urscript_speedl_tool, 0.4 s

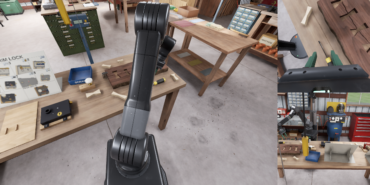R 92 539 672, -40 91 -12, -6 10 99, 48. Base. Camera 663, 0 74 67, 100 0 0

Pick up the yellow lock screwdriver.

speedl(in_tool([-0.193, 0.054, 0.028, 0.25, 0.37, -0.84]), a=5)
rq_move(144)
set_base([0.000, 0.000, 0.000])
